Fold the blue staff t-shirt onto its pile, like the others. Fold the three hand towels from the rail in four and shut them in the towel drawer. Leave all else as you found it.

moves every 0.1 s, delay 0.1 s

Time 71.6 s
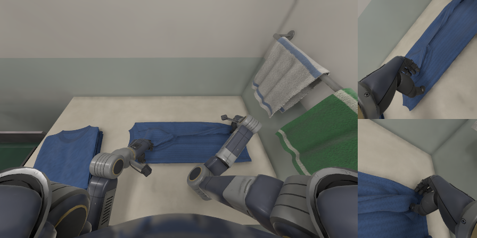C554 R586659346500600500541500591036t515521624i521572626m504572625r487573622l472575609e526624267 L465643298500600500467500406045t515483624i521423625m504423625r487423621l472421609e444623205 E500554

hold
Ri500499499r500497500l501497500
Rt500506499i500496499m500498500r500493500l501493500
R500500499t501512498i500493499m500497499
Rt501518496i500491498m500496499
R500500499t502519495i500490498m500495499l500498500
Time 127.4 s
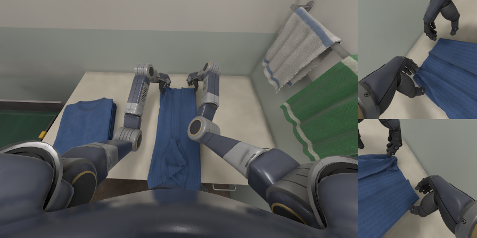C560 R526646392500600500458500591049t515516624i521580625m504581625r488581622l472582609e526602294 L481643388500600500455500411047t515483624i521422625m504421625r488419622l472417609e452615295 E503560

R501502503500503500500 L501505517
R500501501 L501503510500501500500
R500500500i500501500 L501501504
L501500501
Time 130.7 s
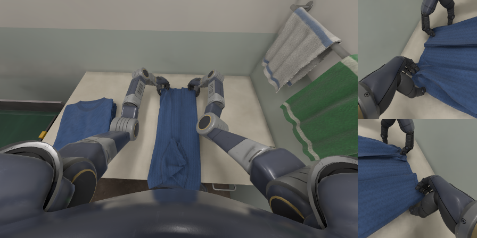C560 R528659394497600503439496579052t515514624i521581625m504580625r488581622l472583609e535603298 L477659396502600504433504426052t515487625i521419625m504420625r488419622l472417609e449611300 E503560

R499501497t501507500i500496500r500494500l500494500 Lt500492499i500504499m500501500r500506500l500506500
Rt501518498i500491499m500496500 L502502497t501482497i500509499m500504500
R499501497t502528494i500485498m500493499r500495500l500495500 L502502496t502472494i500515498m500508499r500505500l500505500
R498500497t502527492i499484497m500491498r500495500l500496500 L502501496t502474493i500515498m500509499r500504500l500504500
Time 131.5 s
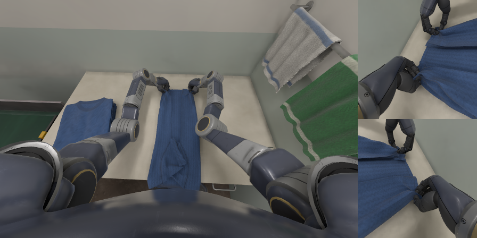C560 R527659392497600503439496579004t517544619i520561623m504566623r488567622l472569609e533604296 L478659395502600503433504426005t517456619i521439623m504434624r488433622l472431609e450612299 E503560

R499500497t499495503i501499501r500495500 L502501496t499505503r500505500l500505500
R499500498t499495503i501500501l500496500 Lt499506502i500499501m500501501r500504500l500504500
R499500498t500498501m500499500r500497500 L501501497t500503501i500500501r500503500l500503500
R499501498t500503499i500498499m500498500r500497500l500497500 L502501497t500498500i500502500m500502501r500503500l500502500
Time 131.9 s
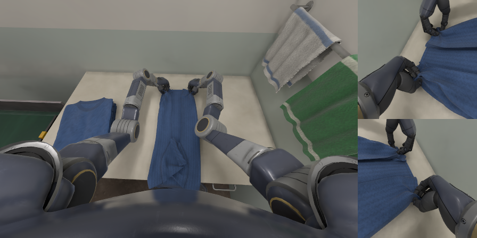C560 R527659392497600503439496579008t516539622i521560624m504564624r488562622l472563609e533604296 L478659394502600503433504426010t516462622i521439624m504436624r488438622l472437609e450612298 E503560

R498501497t501505498i500497499m500497500 L502502496t500494499i500504499m500503500
Rt501512496i499493498m500496499 L502502496t501486495i499508497m501505499l500502500
R499500497t502515494i499491498m500495499 Lt502483493i499510497m501506499r500502499l500502500
R499500497t502516493i499490497m500495499r500498500l501499500 L501501497t502483492i499510496m500506498r500502500l500502500
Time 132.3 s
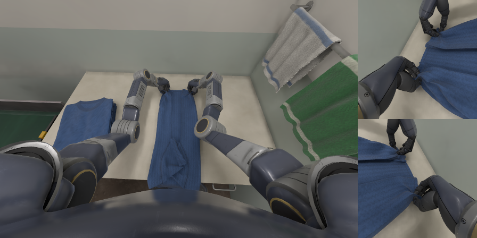C560 R526659391497600503439496579001t516543621i520559624m504560623r488560622l472561609e533605295 L479659394502600503433504426001t516457621i520442624m504440623r488441622l472439609e450613298 E503560

R499500498t502516493i500489497m500495499l501498500 L501501496t502483492i500511496m500505499r500502500l500502500
R499500498t502517492i500488496m500495499r500497500l500497500 L502501496t502482492i500512496m500505499r500502500l500502500
R498500498t502518492m500495499 Lr500502500
R498501498i499487495m500494498r500497499l500498500 L501501497t502482491i499513495m500505498r500502500l500502500
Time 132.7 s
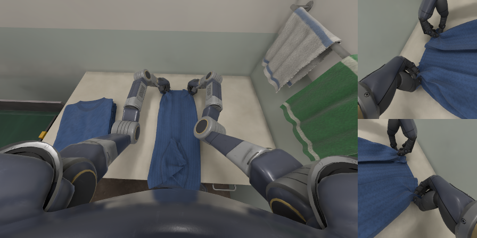C560 R525659391497600503439496579000t516543621i521558624m504558624r488557622l472558609e532605295 L480659393502600503433504426000t516456621i521441624m504442624r488443622l472441609e450613297 E503560

R499501498t502519491 L501502497t502481491i499514495m500506498r500502500
Ri500486495m501494498l500499500 L501502497
Ri500486495r500498500
Rl500499500 Li499515495r500502500l500501500
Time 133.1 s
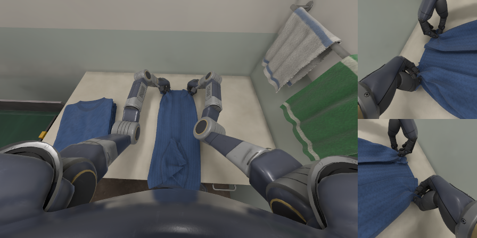C560 R525659391497600503439496579000t516543621i521558625m504558624r488556622l472557609e532605295 L480659393502600503433504426000t516456621i521441625m504443624r487445622l472443609e450614297 E503560

Rt502520491i499486495m500494498 Lm501506498
hold
Ri499485495r500498500l500499500 Lt503480490i500516494l501501500
Rt502521490i499485494m500493497 Lm500506498
Rl500499500
Ri500484494r500498499 Lt502479490r500501500l500501500
R501500498 L500501498
R500498497 L500499497m501506498
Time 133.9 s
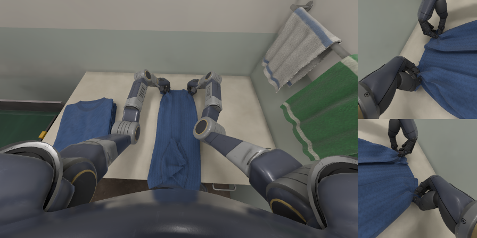C560 R525659390497600503439496579000t516543622i521558625m503558624r487554622l472555609e532605294 L480659393502600503433504426000t516456622i521442625m504444624r487447622l473445609e450613297 E503560

R500495496501500500500t502522490l500499500e495499498 L500495495500500500500r500501500
R500489492m501493497 L499490491501500500500t502479490i499517494
R500483488502500499500m501492497 L499484488502500500500
R500478485503500500500t502522489r500498500 L499477484502500500500i498517493m500507497r500501500l500501500
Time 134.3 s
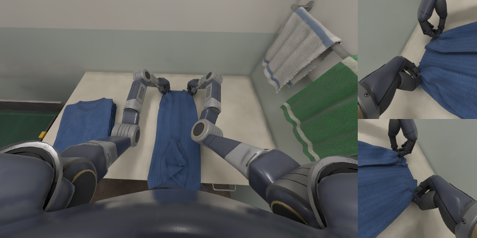C560 R525655387498600505439495579000t516543622i521558626m504558625r487553622l472554609e528607291 L480655389502600505433505426000t517455622i522442626m504444625r487447622l473445609e450616294 E503560

R500475482503500500500i499483493 L500475482502499500500t502478490
R500476481502500500500 L500476482503499500500t502478489i498518493l500501500
R500477482502500500500 L500477482503500500500r500501500
R500478483503501500500 L499479482502500500500m501507497l500501500
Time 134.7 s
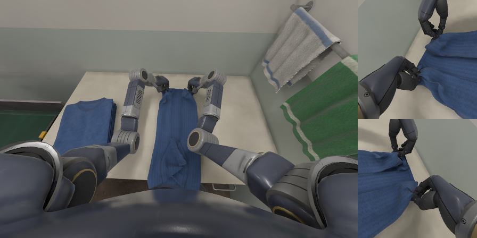C560 R525644380498600509439491579000t516543622i522558626m504558625r487552622l472554609e525611284 L480644382502600509433509426000t516455622i521441626m504444625r487448622l472446609e449621288 E503560

R500480483503501500500 L499480483502500500500
R500481482502500500500 L499480483503500499500
R500481482502500500500e494503491 L500480483503500499500m500508496
R499481484503500500500 L500482483502500500500
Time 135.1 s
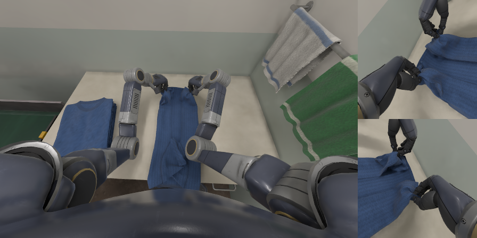C560 R525636373498599514440488579000t516543622i522558626m504558625r487552622l472554609e523614278 L479635375503599514434512426000t516455622i521441626m504444625r487449622l472447609e449623283 E503560

R500482484503500500500 L500482483502499500500
R500483483502500500500 L500482484503499500500t503478489
R500483484502501500500 L500483484503500500500m501507497
R500483484503501500500 L500484484503500500500
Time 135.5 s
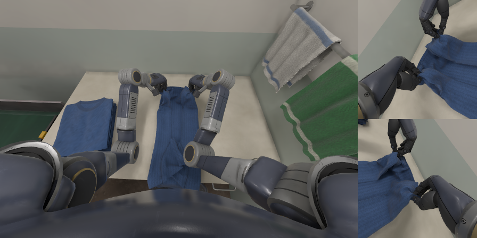C560 R525628366498598518440485579000t516543622i522558626m504558625r487552622l472554609e522616274 L479628368503598518434516426000t516455622i521441626m503445625r487449622l472447609e449625280 E503560

R500484484503500500500 L499483484503500500500
R500484484503500500500 L499483483502500500500r500501500
R500484483502500500500 L500484484502500500500
R500484483502500500500e496500494 L500484484503499500500
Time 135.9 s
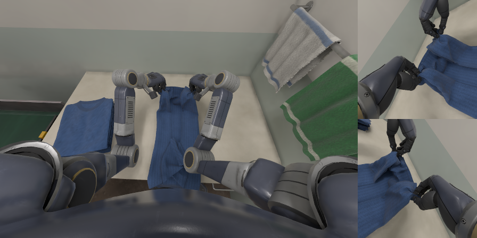C560 R524622360499598522441481578000t516543622i522558626m504558625r487552622l472554609e522618271 L478621362503598522434518427000t516455622i521441626m504445625r487449622l472447609e449626277 E503560

R500484484503500500500 L500484483503499500500i499519492
R500484484503501500500 L500484483502500500500
R500484483502501500500 L500484483502500500500
R500484482502500500500 L499484483503500500500
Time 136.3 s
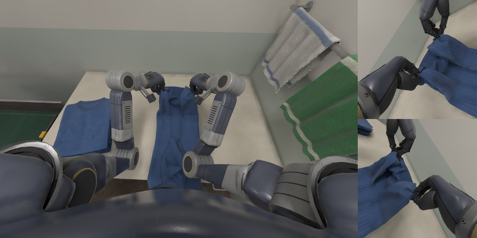C560 R524614353499596527441478578000t516543622i522558626m504558625r487552622l472554609e521619267 L478614355503596526435522427000t515455622i520441626m504445625r487450622l472447609e449627275 E503560

R500484482503500500500 L499484482503500500500
R500483482503500500500 L500483482503500500500
R500484482503500500500 L500484482502499500500
R500487484 L500487485502499500500
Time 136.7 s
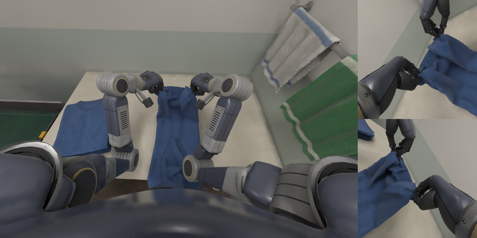C560 R524607345499595531441474577000t516543622i522558626m504558625r487552622l472554609e521620264 L478607347503595531436525428000t515455622i520441626m504445625r487450622l472447609e449628274 E503560

R500490488501500500500 L500490488
R500493492501500500500 L501493492501500500500
R500496495 L501495495
hold
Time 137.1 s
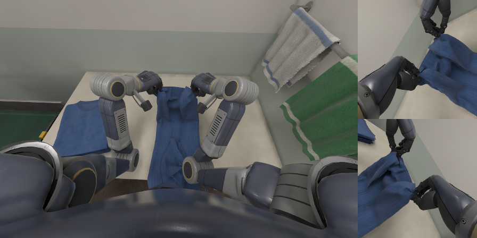C560 R524604342499595532441473576000t516543622i522558626m504558625r487552622l472554609e521620264 L478603344503595533436527428000t515455622i520441626m504445625r487450622l472447609e449628274 E503560

hold
R501499499 L500499499
hold
hold
hold
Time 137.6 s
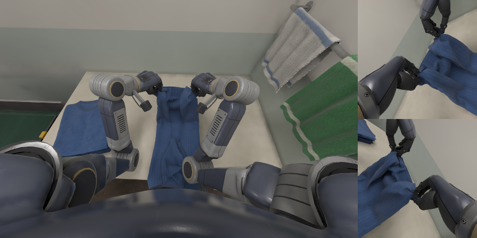C560 R524603342499595532441473576000t516543622i522558626m504558625r487552622l472554609e521620264 L478603344503595532436527428000t515455622i520441626m504445625r487450622l472447609e449628274 E503560

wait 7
R500499500e496498500 L501499500 B499500500
R500499501e496498501 L501499501 B498500500
R500500502e498499502 L500499502 B497500500
R501500503 L500500503 B496500500
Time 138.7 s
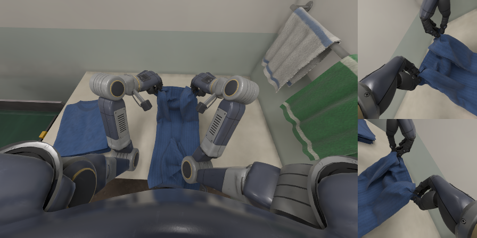C560 R524603342499595532441473576000t516543622i522558626m504558625r487552622l472554609e520619264 L478603345503595532436527428000t515455622i520441626m504445625r487450622l472447609e449627275 E503560

R501499504 L501500504 B495500500
R501499504 L501499504 B494500500
R501499505 L501499505 B493500500
R501499506 L501499506 B493500500
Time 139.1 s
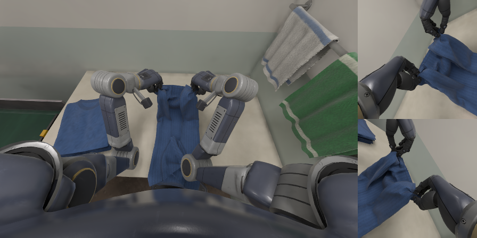C560 R524603345499595532441473577000t516543622i522558626m504558625r487552622l472554609e519618266 L478603347503595532436527428000t515455622i520441626m504445625r487450622l472447609e449627276 E503560

R501499507 L501499507 B492500500
R501499508 L501499508 B491500500
R501500508 L501500508 B490500500
R501499508 L501499509 B490500499
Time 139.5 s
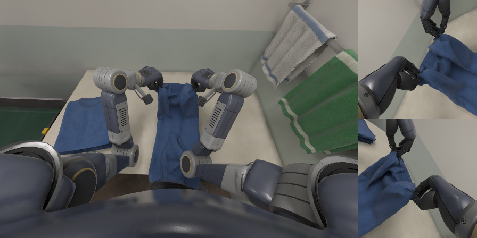C560 R524603349499595532441473577000t516543622i522558626m504558625r487552622l472554609e519617268 L478603351503595532436527428000t515455622i520441626m504445625r487450622l472447609e449626278 E503560

R501499510 L501499510 B489500499
R501499511 L501499511 B488500500
R501500511 L501499511 B487500500
R501499512 L501499511 B487500500
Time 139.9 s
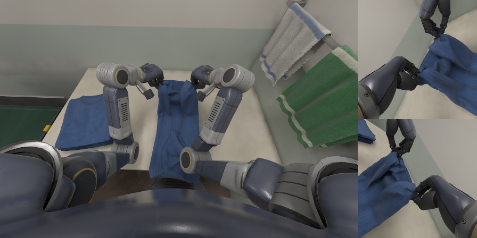C560 R525603354499595532441473577000t516543622i522558626m504558625r487552622l472554609e519615272 L478603356503595532436526428000t515455622i520441626m504445625r487450622l472447609e449624281 E503560

R501499512 L501499512 B486500500
R501499513 L501499513 B486500500
R501499513e497493508 L501499513 B486500500
R501499514e497493508 L501499514 B485500500
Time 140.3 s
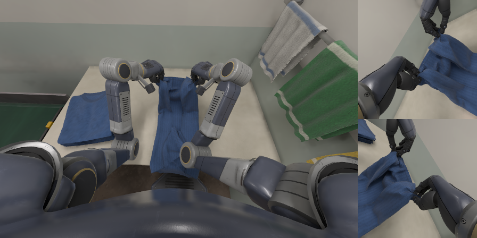C560 R525603360499595532441473576000t516543622i522558626m504558625r487552622l472554609e518613276 L479603362503595532436526428000t515455622i520441626m504445625r487450622l472447609e449623285 E503560

R502500514e499494509 L501499515 B484500499
R502499514 L501499514 B484500499
R501499514 L501499514 B484500500
R501499515 L501500515 B484500500
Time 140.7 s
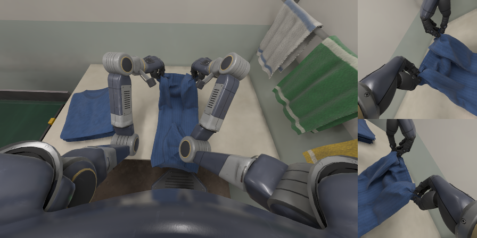C560 R525603367499595532441473577000t516543622i522558626m504558625r487552622l472554609e518610280 L479603370503595532436526428000t515455622i520441626m504445625r487450622l472447609e449620288 E503560

R501499516 L501499515 B483500500
R501499516 L502499515 B483500500
R501499515 L502499515 B483500500
R502499515 L501499516 B483500499
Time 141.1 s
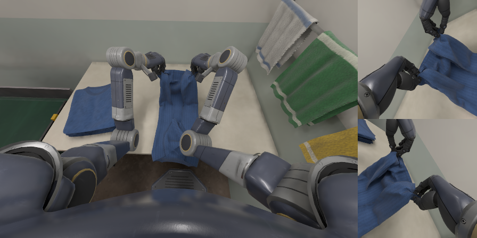C560 R525603375499595532441474577000t516543622i522558626m504558625r487552622l472554609e519607284 L479603377503595532436526428000t515455622i520441626m504445625r487450622l472447609e449617292 E503560

R501499515 L501499516 B483500499
R501499515 L501499515 B483500500
R501499515 L501499515 B483500500
R502499515501501500500e500491509 L501499515 B484500500
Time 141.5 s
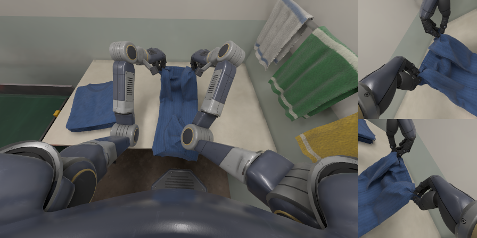C560 R526603382499595532441473577000t516543622i522558626m504558625r487552622l472554609e520604289 L480603384503595532436526428000t515455622i520441626m504445625r487450622l472447609e449614296 E503560

R501499515 L501499515 B484500500
R501500515 L501499515 B484500500
R502499515 L502499514 B484500499
R502499514 L502499513 B484500499
